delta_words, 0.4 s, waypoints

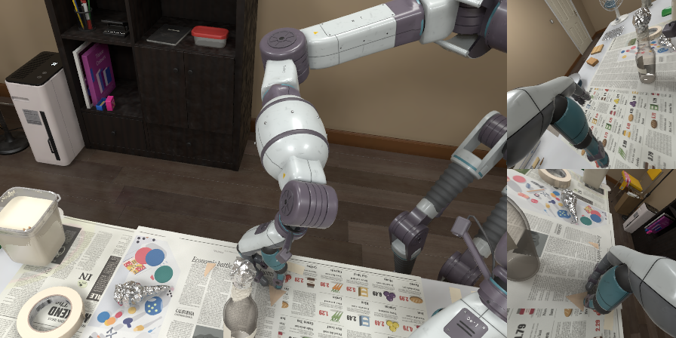R 70 751 505, 23 96 -15, -81 27 52, 4, tips 20 33 154, 29 60 150, 9 55 93. L 265 592 240, 0 100 0, 81 0 58, 119, tips 21 13 152, 30 -130 154, 6 -130 154. Camera 766, 4 65 76, 100 -5 0

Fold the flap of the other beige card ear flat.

R right 0 open 1t500500500i500500500m500500500 L right 0
